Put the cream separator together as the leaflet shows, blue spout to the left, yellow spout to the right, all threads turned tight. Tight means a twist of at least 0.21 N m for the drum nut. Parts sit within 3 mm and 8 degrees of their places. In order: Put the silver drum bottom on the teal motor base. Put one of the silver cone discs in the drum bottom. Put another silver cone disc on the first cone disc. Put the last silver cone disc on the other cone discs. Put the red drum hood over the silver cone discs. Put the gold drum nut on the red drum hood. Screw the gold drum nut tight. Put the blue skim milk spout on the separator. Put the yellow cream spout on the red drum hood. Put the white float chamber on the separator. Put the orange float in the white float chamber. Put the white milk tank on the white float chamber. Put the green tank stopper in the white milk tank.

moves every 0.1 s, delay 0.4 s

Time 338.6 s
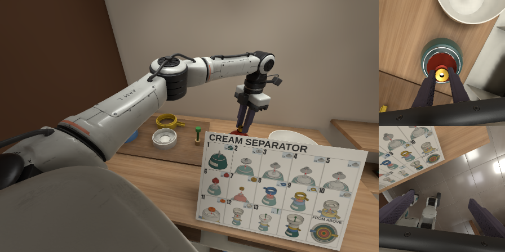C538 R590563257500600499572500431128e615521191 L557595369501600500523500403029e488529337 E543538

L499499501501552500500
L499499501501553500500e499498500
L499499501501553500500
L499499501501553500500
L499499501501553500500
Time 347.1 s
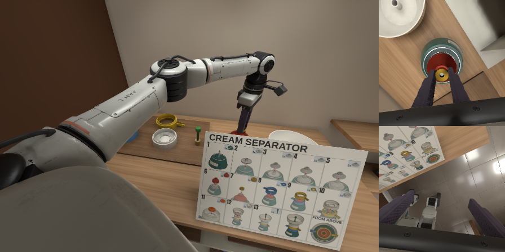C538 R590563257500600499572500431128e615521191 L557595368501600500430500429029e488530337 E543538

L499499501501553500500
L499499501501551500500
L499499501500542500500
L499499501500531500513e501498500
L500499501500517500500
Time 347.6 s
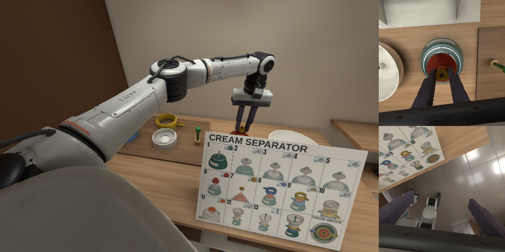C538 R590563257500600499572500431128e615521191 L557595368500600500402500522028e488530337 E543538

L500499501500506500500
L500499500
hold
hold
L501501500500492500500
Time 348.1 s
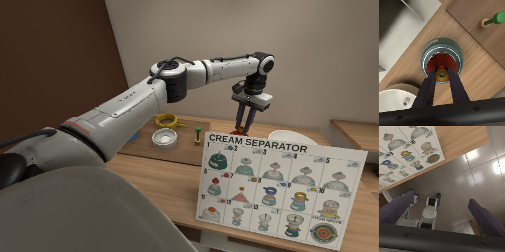C538 R590563257500600499572500431128e615521191 L556595369500600500439500579042e488531337 E543538

L501501500500483500500
L500501500500470500500
L499500500500459500500
L499500500500452500500e498496500
L500500500500447500500
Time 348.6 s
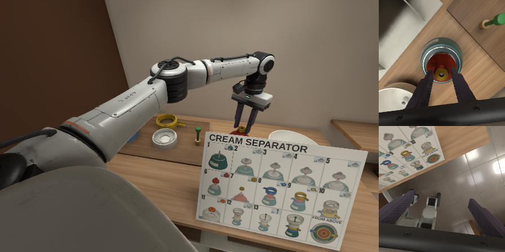C538 R590564257500600499572500431128e615521191 L557595369500600500430500571041e488531337 E543538

L500500500500446500500
L500501500500446500500
L500500500500445500500e499496499
L500500499500445500500
L500499499500446500500
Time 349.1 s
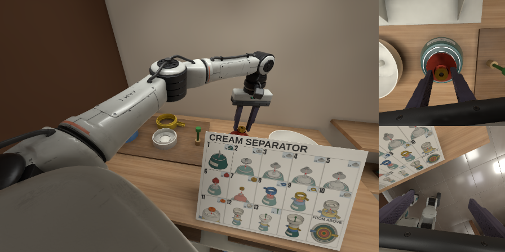C538 R590563257500600499572500431128e615521191 L557595369501600500401501487041e488530337 E543538

L500500500499446500500
L500500501499446499500e499497500
L500501500500446500500
L500500500500445500500
L500500499499445500500
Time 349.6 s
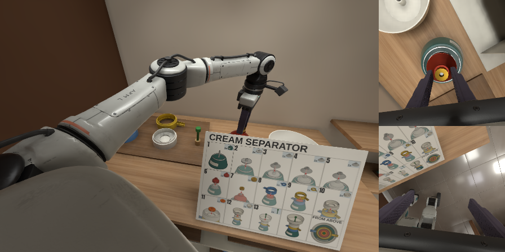C538 R590563257500600499572500431128e615521191 L557595369500600500461500408041e488529337 E543538

L500500500499446500500e500498499
L500500500500446500500
L500499500500446500500
L500500500500446500500e500497499
L500500500500446500500
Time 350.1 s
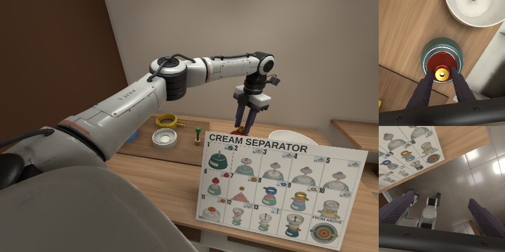C538 R590563257500600499572500431128e615521191 L556595369500600500551500414041e488529337 E543538

L500499500500446499500
L500500500499445499500
L500501500499445500500e500497498
L500501500500446500500
L500499500500446500500
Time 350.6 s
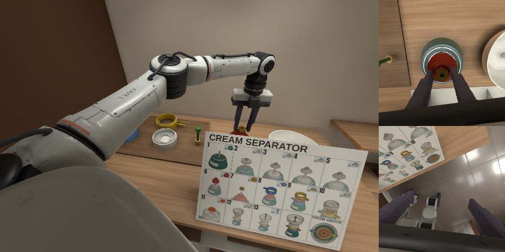C538 R590563257500600499572500431128e615521191 L557595369500600501600500500041e488528337 E543538

L500499500500446500500
L500500500500447500500e500497499
L500500500500456499500
L500500500500468499500
L500500500500483500500
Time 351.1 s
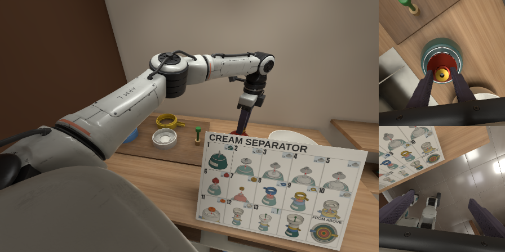C538 R590563257500600499572500431128e615521191 L556595369500600500550500587041e488527337 E543538

hold
hold
L500500500500500500476
hold
hold
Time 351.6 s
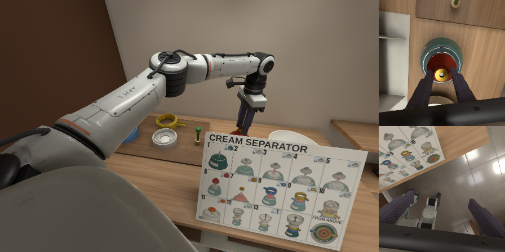C538 R590564257500600499572500431128e615521191 L557595369500600501492499600041e488526336 E543538

hold
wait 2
L500500501500502500500
L500500501500512500500
L500500500500525500500e500497499
L500500500500539500500
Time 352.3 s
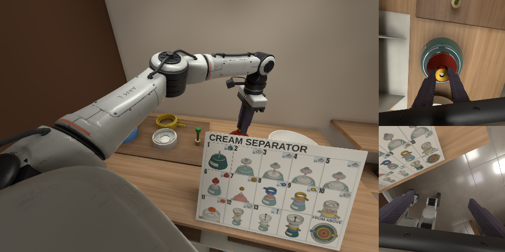C538 R590564257500600499572500431128e615521191 L557595369500600501492499600028e488526336 E543538

L500500500500548500500
L500500500500552500500
L500500500500553500500
L500500500500553500500e500501500
L500500500501553500500
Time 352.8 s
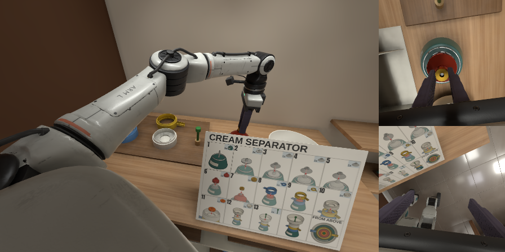C538 R590563257500600499572500431128e615521191 L557595369501600500528499596028e488526336 E543538

L499500500501553500500
L499500500501553500500e500499501
L499500500501553500500
L499500500501552500500
L499500500500552500500
